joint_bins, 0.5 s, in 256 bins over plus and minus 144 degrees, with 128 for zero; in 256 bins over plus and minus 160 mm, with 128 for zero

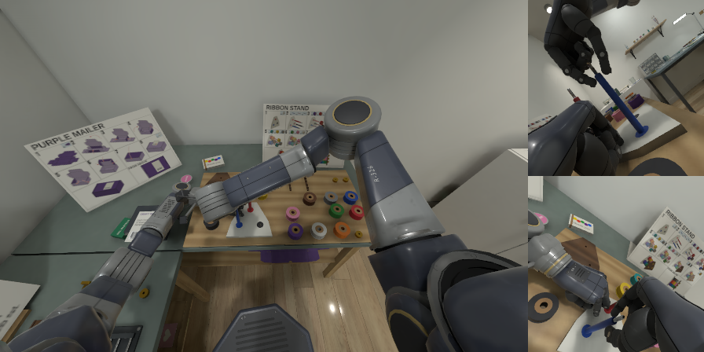R joints -2 99 -111 97 63 -86 121, 442 35 137, 0 0 -100, 95 -30 0, 7, tips 14 31 124, 16 61 125, 7 45 63, -10 42 56, -22 42 51. L joints 19 46 -52 35 113 -92 -109, 484 25 28, -17 -63 -76, 20 73 -65, 0, tips 21 -44 80, 17 -50 125, 6 -44 75, -10 -40 66, -23 -38 59. Torso joints 583. Base. Camera 109 -11 644, 67 -10 -73, -15 -99 0

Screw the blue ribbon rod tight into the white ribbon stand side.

144 133 124 134 126 166 83 21 129 128 128 128 129 128 128 126 134 128 127 133 128 127 131 128 128 128 129 128 128 128 0 128 128 128 129 129 127 128 128 128 128 128 128 128 128 128 126 128 128 128
